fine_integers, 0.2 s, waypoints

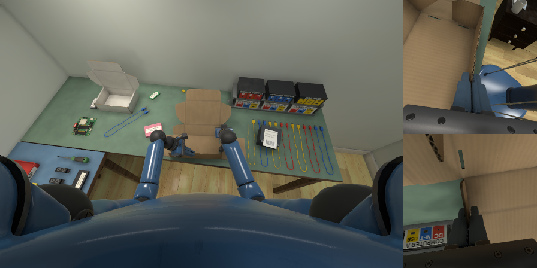R 560 -120 72, 66 2 -75, -2 100 1, 8. L 403 55 69, -8 -67 -73, -99 0 11, 6. Base. Head 0 62. Camera 94 0 881, 47 0 -88, 0 -100 0
56013,-11986,7161,-187,24201,235,753,40267,5491,6894,17910,-17190,5864,610,0,0,0,-1,10804

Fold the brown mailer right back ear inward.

52932,-11819,5562,-297,23329,261,654,40459,5313,6912,17943,-17204,5975,37,41,-8,1,5,10796
